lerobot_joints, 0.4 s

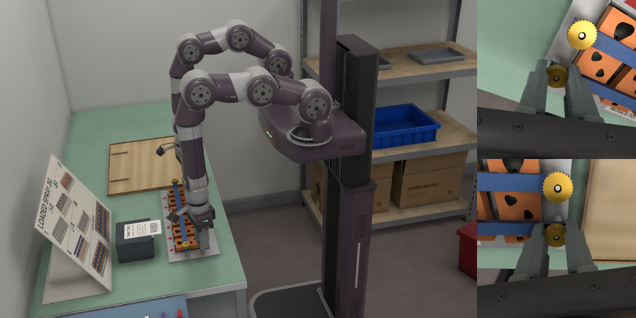R joints 2 51 36 87 -1 5 167, 402 -200 52, -1 0 -100, 20 -98 0, 23. L joints 1 67 5 108 -80 0 -85, 404 194 52, 0 0 -100, 27 -96 0, 23. Torso joints 848. Base. Camera 499 1472 1031, -15 -86 -48, -98 20 -5
{"right_j1.pos": 1.9, "right_j2.pos": 51.1, "right_j3.pos": 36.4, "right_j4.pos": 87.5, "right_j5.pos": -0.5, "right_j6.pos": 5.4, "right_j7.pos": 166.9, "right_grip.pos": 25, "left_j1.pos": 0.8, "left_j2.pos": 67.2, "left_j3.pos": 5.2, "left_j4.pos": 107.7, "left_j5.pos": -80.5, "left_j6.pos": 0.1, "left_j7.pos": -84.9, "left_grip.pos": 25, "t1.pos": 847.5, "forward.pos": 0.0, "left.pos": 0.0, "turn_left.pos": 0.0}

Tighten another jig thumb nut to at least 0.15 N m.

{"right_j1.pos": 1.7, "right_j2.pos": 51.3, "right_j3.pos": 35.7, "right_j4.pos": 88.0, "right_j5.pos": -1.8, "right_j6.pos": 5.4, "right_j7.pos": 151.0, "right_grip.pos": 41, "left_j1.pos": 0.7, "left_j2.pos": 70.7, "left_j3.pos": -1.6, "left_j4.pos": 111.1, "left_j5.pos": -71.8, "left_j6.pos": 0.1, "left_j7.pos": -76.4, "left_grip.pos": 41, "t1.pos": 847.7, "forward.pos": 0.0, "left.pos": 0.0, "turn_left.pos": 0.0}
